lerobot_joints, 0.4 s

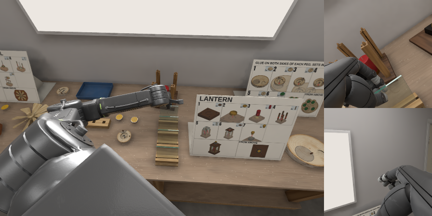R joints 113 59 -56 97 -91 71 -113, 509 -216 745, 37 69 -62, 92 -19 33, 81, tips 13 -10 103, 18 89 104, 3 89 105, -11 90 102, -24 88 86. L joints 15 54 -33 114 19 -74 81, 495 312 145, 10 -14 -99, -81 -58 0, 0, tips 13 -31 104, 20 -43 105, 5 -43 105, -8 -35 49, -18 -34 44. Torso joints 941. Base. Head 39 51. Camera 113 48 706, 49 40 -78, 62 -78 0
{"right_j1.pos": 113.0, "right_j2.pos": 59.0, "right_j3.pos": -56.3, "right_j4.pos": 97.5, "right_j5.pos": -90.7, "right_j6.pos": 70.6, "right_j7.pos": -113.1, "right_grip.pos": 100, "right_thumb_x.pos": 12.6, "right_thumb_y.pos": -10.3, "right_thumb_z.pos": 103.3, "right_index_x.pos": 17.7, "right_index_y.pos": 89.0, "right_index_z.pos": 104.3, "right_middle_x.pos": 3.3, "right_middle_y.pos": 89.5, "right_middle_z.pos": 105.3, "right_ring_x.pos": -10.5, "right_ring_y.pos": 89.9, "right_ring_z.pos": 102.2, "right_little_x.pos": -23.6, "right_little_y.pos": 87.9, "right_little_z.pos": 85.8, "left_j1.pos": 15.4, "left_j2.pos": 54.4, "left_j3.pos": -32.7, "left_j4.pos": 113.5, "left_j5.pos": 19.5, "left_j6.pos": -74.3, "left_j7.pos": 80.9, "left_grip.pos": 0, "left_thumb_x.pos": 12.6, "left_thumb_y.pos": -30.9, "left_thumb_z.pos": 104.4, "left_index_x.pos": 20.3, "left_index_y.pos": -43.0, "left_index_z.pos": 105.1, "left_middle_x.pos": 5.3, "left_middle_y.pos": -42.9, "left_middle_z.pos": 105.2, "left_ring_x.pos": -8.0, "left_ring_y.pos": -34.6, "left_ring_z.pos": 48.6, "left_little_x.pos": -18.0, "left_little_y.pos": -33.9, "left_little_z.pos": 44.3, "t1.pos": 941.0, "forward.pos": 0.0, "left.pos": 0.0, "turn_left.pos": 0.0, "pan.pos": 38.7, "tilt.pos": 50.8}

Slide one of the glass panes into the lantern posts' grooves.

{"right_j1.pos": 113.0, "right_j2.pos": 59.1, "right_j3.pos": -56.3, "right_j4.pos": 97.5, "right_j5.pos": -90.7, "right_j6.pos": 70.6, "right_j7.pos": -113.1, "right_grip.pos": 100, "right_thumb_x.pos": 12.5, "right_thumb_y.pos": -10.3, "right_thumb_z.pos": 103.3, "right_index_x.pos": 17.8, "right_index_y.pos": 89.0, "right_index_z.pos": 104.3, "right_middle_x.pos": 3.3, "right_middle_y.pos": 89.5, "right_middle_z.pos": 105.3, "right_ring_x.pos": -10.6, "right_ring_y.pos": 89.9, "right_ring_z.pos": 102.2, "right_little_x.pos": -23.6, "right_little_y.pos": 87.8, "right_little_z.pos": 85.8, "left_j1.pos": 23.0, "left_j2.pos": 59.7, "left_j3.pos": -33.6, "left_j4.pos": 118.8, "left_j5.pos": 27.8, "left_j6.pos": -80.4, "left_j7.pos": 81.5, "left_grip.pos": 0, "left_thumb_x.pos": 13.6, "left_thumb_y.pos": -37.5, "left_thumb_z.pos": 102.7, "left_index_x.pos": 18.8, "left_index_y.pos": -40.1, "left_index_z.pos": 103.9, "left_middle_x.pos": 4.6, "left_middle_y.pos": -39.3, "left_middle_z.pos": 103.4, "left_ring_x.pos": -8.1, "left_ring_y.pos": -34.3, "left_ring_z.pos": 49.1, "left_little_x.pos": -17.6, "left_little_y.pos": -33.5, "left_little_z.pos": 44.6, "t1.pos": 941.2, "forward.pos": 0.0, "left.pos": -0.2, "turn_left.pos": 0.0, "pan.pos": 38.7, "tilt.pos": 50.8}
